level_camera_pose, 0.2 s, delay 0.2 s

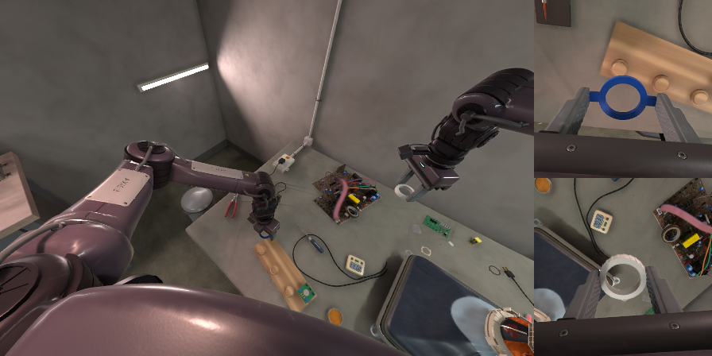R 408 424 306, 1 100 0, -2 0 100, 48. L -9 703 299, 1 100 0, 77 0 -64, 71. Base. Head 15 50. Camera 915, 0 77 64, 100 0 0
R602606327501600500498500600048 L498676325501600500577500436071 B500500500 E500500

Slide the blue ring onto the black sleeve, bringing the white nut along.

R602606327501600500498500600043 L503653328500600500587500450065
